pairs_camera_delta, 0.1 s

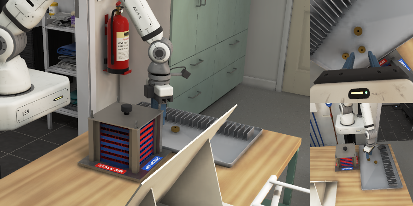R 9 49 1526, -4 94 35, 40 34 -85, 42. Base. Camera 643, 3 -94 -35

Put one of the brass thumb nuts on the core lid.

position x=+0 y=+7 z=+4 rotation rx=-0.1 ry=-0.3 rz=-0.5
